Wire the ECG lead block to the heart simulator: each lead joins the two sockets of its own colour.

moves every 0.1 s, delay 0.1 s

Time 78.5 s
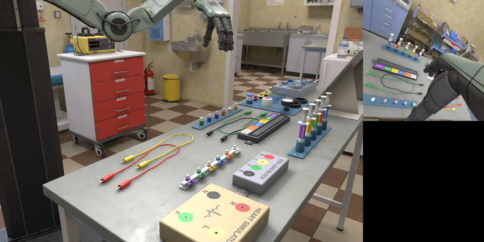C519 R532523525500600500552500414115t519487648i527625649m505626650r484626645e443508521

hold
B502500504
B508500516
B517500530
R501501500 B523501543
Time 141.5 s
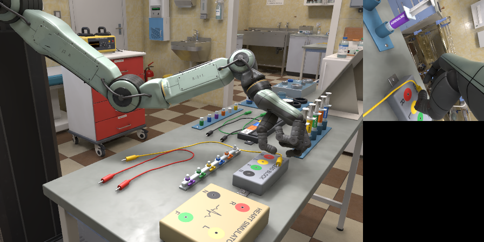C519 R562584416484587454591494458009t522536628i524576630m508552589r486548580e459555463

R498506496
R499503498
Rt500500501
hold
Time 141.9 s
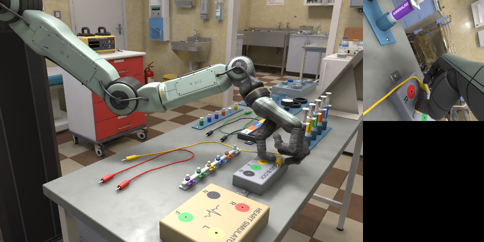C519 R561586414484588454591494458008t522537628i524576630m508552589r486548580e459556463

Rt501500501
Rt501501501i500499500
Rt500504500i500496500
Ri500496500
Rt500503500i500495500
Ri501495500
Rt501501501i500500501
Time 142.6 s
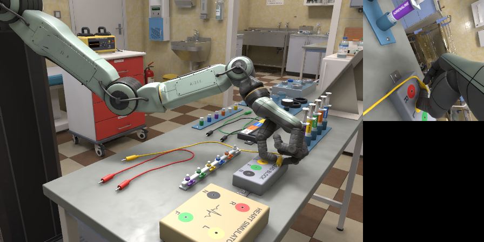C519 R561586414484588454591494458002t521541628i524572631m508552589r486548580e459556463

Rt501502501i500501500
Rt501503500
R500502500t501504500
hold
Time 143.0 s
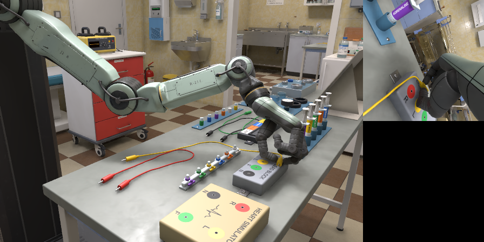C519 R561586414484588454591494458000t522543628i524572631m508552589r486548580e459556463

Rt501500499i501496498
Rt501504498i501492496m500500497r500500497
R500502500t502509496i502488494m500500496r500500496
R500502500t502510495i502488494m500500496
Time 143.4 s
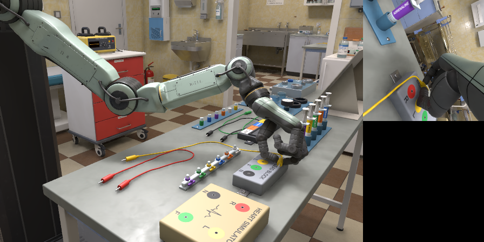C519 R561586414484588454591494458000t522544627i524571630m508552587r486548578e459556463

Rm500500496r500500496
Rm500500496
Rm500500496r500500497
Rm500500496r500501497
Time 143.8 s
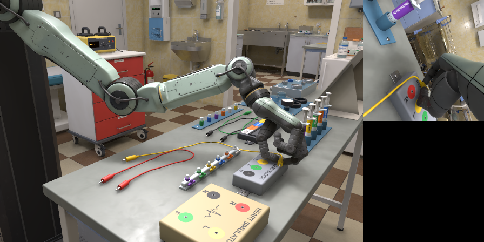C519 R561586414484588454590494458000t522544627i524571630m508552582r486548573e459556463

hold
R500500501m500500497r500501497
R500491502
R500480504500501500500m500501498r500501498
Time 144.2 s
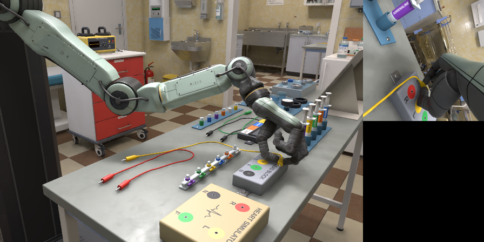C519 R561586414484588454590494458000t522545627i524571631m508552578r486549570e459555463

R499470506501504496500
R496467505503508492500t502507497i502492496m500501498r500501498
R494474503505513487500t501504499i501495498r500502498
R493484501507517483500t501505498i501494497
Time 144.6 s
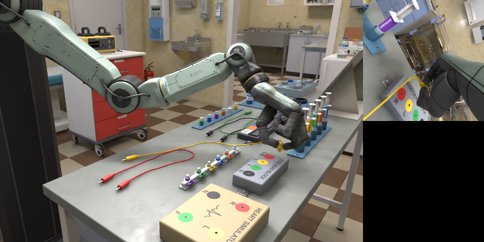C519 R560573416488590458586488450000t522544628i525571631m508554576r486551568e459555464

R493491501507519481500t501506497i501493496r500501500
R493494501507519481500t501508496i501491495
R493495501507518481500t502509496i502490495
R492497500507518481500t502510495i502489494
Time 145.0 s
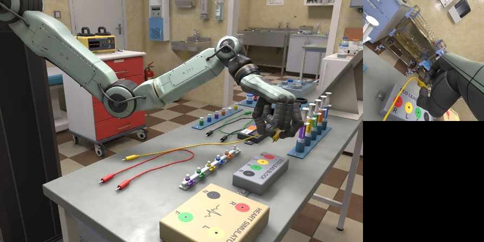C519 R558570417506595470562473426000t522544628i524571631m508554575r486552567e455560465

R493497500507518480500t502511495
R493498501507518480500i502488494
R493498501506518480500
R493499501506518480500
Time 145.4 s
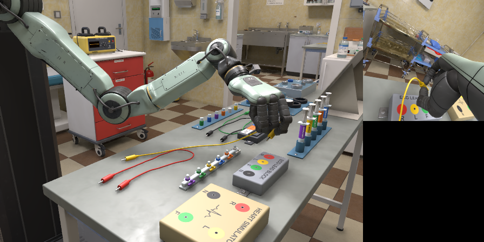C519 R556568418528593476530468410000t522544628i524570631m508554575r486552567e450565467

R493500501507518480500
R494500501507517479500
R494501501506517479500
R494501501506517479500
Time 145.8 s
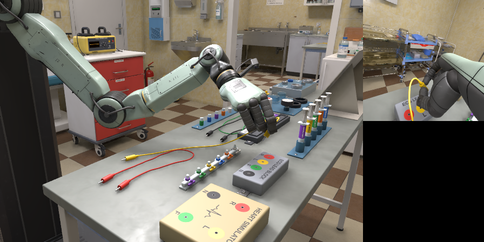C519 R554568418550583475495474404000t522544628i524570631m508554575r486552567e446569470

R494502501506517479500
R494503501506517479500
R495506501505515480500
R497510500504513483500
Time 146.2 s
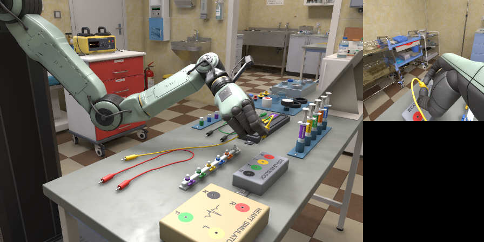C519 R552568418567566467464489407000t522544628i524570631m508554575r486552567e443572472

R500516498503509488500t502512494i503488493
R503519497502505493500t501509496i502491495
R504518497501503497500t501505498i501494497
R504513497
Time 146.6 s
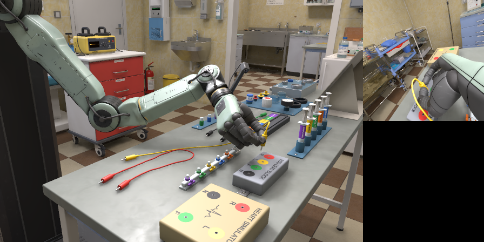C519 R552575417573557461453500412000t522544628i525570631m508554575r486552567e442573473

R502506499
hold
R500499500
hold
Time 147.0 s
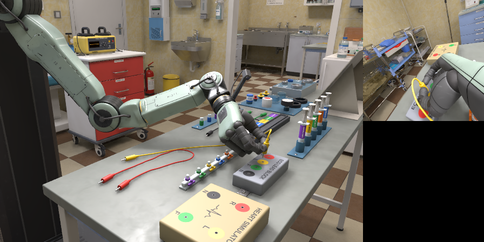C519 R553577417572556460452500412000t522544628i524570631m508554575r486552567e442573473

hold
hold
R499502501500500496500
R499504502500500493500
R499504502500499492500
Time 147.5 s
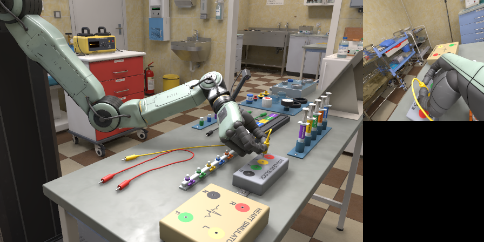C519 R553578417574554460452502412000t522544628i524570631m508554575r486552567e440574473

R499504502500499492500
R499505501500500495500
R500507501
R500507500
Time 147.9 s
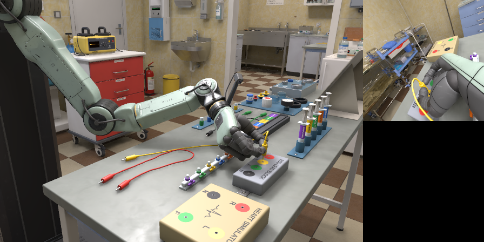C519 R553579418579547461453506412000t522544628i524570631m508554575r486552567e437576473

R500506500
hold
Rt501506498i501493497
Rt501507497i501492496
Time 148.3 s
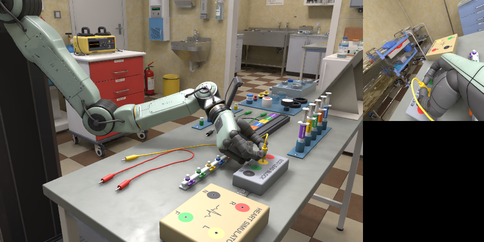C519 R553581418579547461453506412000t522544628i524570631m508554575r486552567e437576473

Rt501509496i501491495
Rt502510495i502489494
R500502500t502511495
R501503500
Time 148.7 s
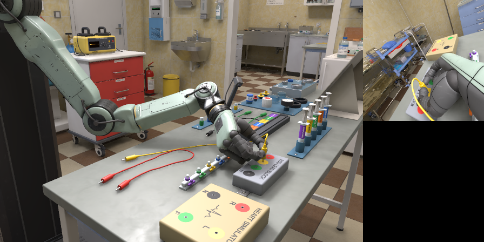C519 R553581418579547461453506412000t522544628i524570631m508554575r486552567e437576473

R501504500
R501505500
R501506500
R500506500
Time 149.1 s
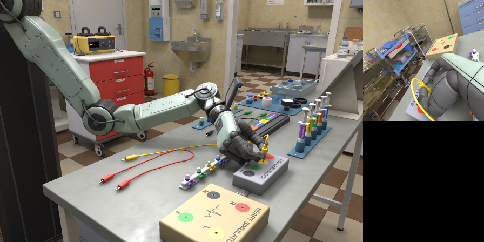C519 R553582417579547461453506412000t523544628i524570631m508554575r486552567e437576473

R500504500
hold
hold
Rt501509496i502490495m500500502r500499501
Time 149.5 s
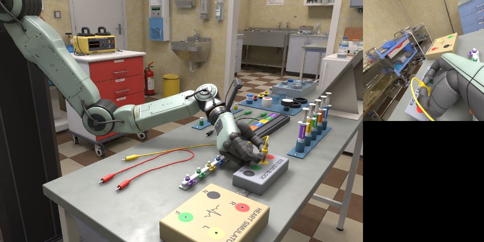C519 R553582417579546461453506412000t523544628i524570631m508554575r486552567e437576473

R500502500t500503498i501496497m500499506r500498505
R500501500t499497500i499502499m500499511r500497509
R500500500500500501500t499495500i499504499m500501509r500500508
R500498500502499505500t499494501i499504500m500500507r500499507
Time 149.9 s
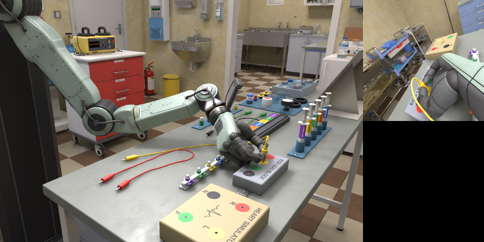C519 R553583417579547461453506412001t522542628i524572630m508552584r486549574e437576473

R500495499504498510500m500500503
R500493499506497515500t500499500m500500502
R500493499507496518500i500499500m500500501
R500493499507496520500
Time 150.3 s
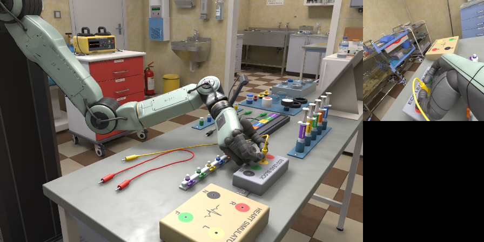C519 R553581418571562467455504411007t522538629i524575630m508553589r486549579e443572471

R500494499508496520500
R501493499508496519500
R501493498508496519500
R500493499507496519500
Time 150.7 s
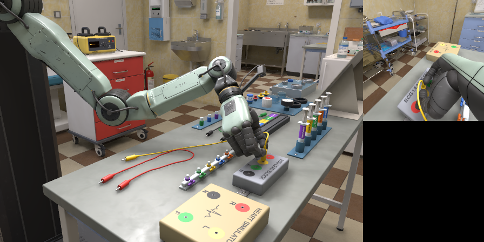C519 R552580418551584479460501408006t522538628i524574630m508553589r486549579e454562468

R500493499507496518500
R500495499506497515500
R500496499504498511500
R500498500502499506500
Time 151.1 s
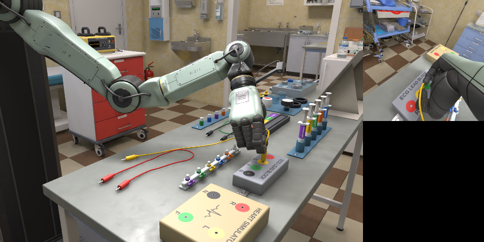C519 R551578418529595490465501406006t522538628i524574630m508553589r486549579e462552465

hold
hold
hold
R501500499t500501500i500499500
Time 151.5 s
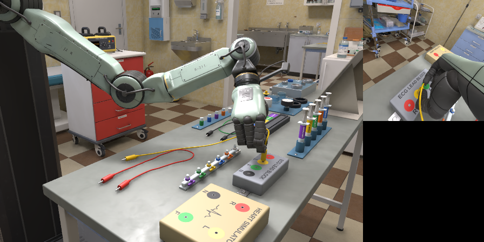C519 R551577418526596491465500406006t522538628i524574630m508553589r486549579e463551465

R502500499t500504500i500495500
R502500499
R501501499t500504500i500495500
R500503500t500503500i500495500
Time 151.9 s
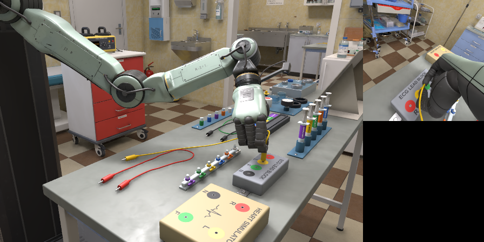C519 R552578417526596491465500406000t522542628i524570630m508553589r486549579e463550464

R499505500t500503500i500495500
R499508501t500503500i500495500
R498513501t501501500i501498499
R497517501t501503499i501496498m500500498r500500498
